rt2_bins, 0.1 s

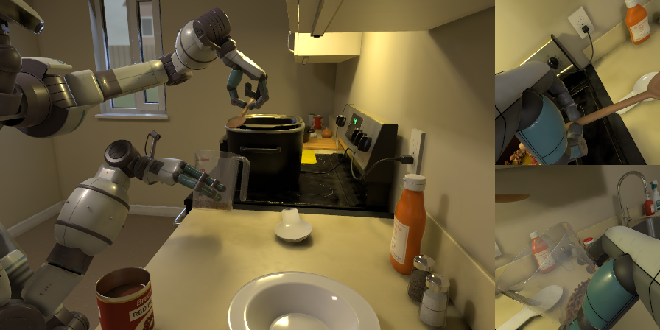R 610 55 115, 80 27 -54, 48 -82 31, 102, tips 20 -1 153, 29 125 155, 5 119 155. L 679 252 304, -5 7 -100, -100 -5 5, 0, tips 24 -45 133, 28 -68 135, 9 -55 79. Camera 820 -718 393, -14 96 -26, 99 15 0

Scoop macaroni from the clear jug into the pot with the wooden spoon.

0 131 120 133 114 128 129 67 128 128 128 128 128 128 128 128 128 128 128 128 128 128 128 255 128 128 128 128 128 128 128 128 128
